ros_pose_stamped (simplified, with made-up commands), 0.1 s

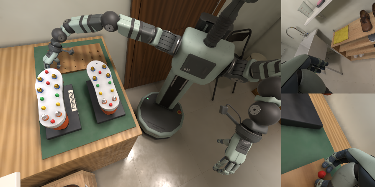R 390 -740 39, 0 0 -100, 94 -33 0, 24, tips 13 21 104, 20 58 105, 5 58 105, -9 34 55. L 545 135 249, 0 0 -100, -100 0 0, 81, tips 13 10 103, 18 -89 104, 3 -89 105, -11 -90 102. Base. Camera 750 -158 737, -53 -8 -84, -38 91 15
right_pose: {position: {x: 0.3905, y: -0.7399, z: 0.0390}, orientation: {x: 0.817, y: 0.577, z: 0.001, w: 0.002}}
right_gripper: {position: 0.0242}
right_thumb: {thumb_x: 0.0129, thumb_y: 0.0209, thumb_z: 0.1043}
right_index: {index_x: 0.0202, index_y: 0.0579, index_z: 0.1047}
right_middle: {middle_x: 0.0048, middle_y: 0.0577, middle_z: 0.1048}
right_ring: {ring_x: -0.0089, ring_y: 0.0340, ring_z: 0.0549}
left_pose: {position: {x: 0.5454, y: 0.1353, z: 0.2493}, orientation: {x: 0.707, y: -0.707, z: -0.001, w: 0.000}}
left_gripper: {position: 0.0806}
left_thumb: {thumb_x: 0.0126, thumb_y: 0.0103, thumb_z: 0.1033}
left_index: {index_x: 0.0178, index_y: -0.0890, index_z: 0.1043}
left_middle: {middle_x: 0.0033, middle_y: -0.0895, middle_z: 0.1053}
left_ring: {ring_x: -0.0106, ring_y: -0.0901, ring_z: 0.1021}
base: {forward: 0.0000, left: 0.0000, turn_left: 0.000}

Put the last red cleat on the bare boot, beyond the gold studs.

right_pose: {position: {x: 0.3904, y: -0.7398, z: 0.0386}, orientation: {x: 0.817, y: 0.576, z: 0.001, w: 0.002}}
right_gripper: {position: 0.0219}
right_thumb: {thumb_x: 0.0129, thumb_y: 0.0234, thumb_z: 0.1043}
right_index: {index_x: 0.0202, index_y: 0.0564, index_z: 0.1047}
right_middle: {middle_x: 0.0048, middle_y: 0.0552, middle_z: 0.1048}
right_ring: {ring_x: -0.0089, ring_y: 0.0340, ring_z: 0.0550}
left_pose: {position: {x: 0.5453, y: 0.1352, z: 0.2494}, orientation: {x: 0.707, y: -0.707, z: 0.000, w: 0.000}}
base: {forward: -0.0001, left: 0.0000, turn_left: 0.000}
